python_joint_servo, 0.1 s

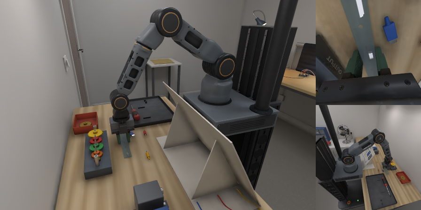R joints -3 49 102 1 29 -88, 513 24 14, -1 0 -100, -100 -1 1, 29. Torso joints 587. Base. Camera 566 717 498, -26 -86 -43, -96 29 -1
arm.servo_j([-0.051, 0.857, 1.779, 0.011, 0.514, -1.543])
arm.gripper.move(0.029)
torso.move(0.587)
base.move(0.000, 0.000, 0.000)

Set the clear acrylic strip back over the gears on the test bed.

arm.servo_j([-0.051, 0.810, 1.794, 0.010, 0.545, -1.542])
arm.gripper.move(0.000)
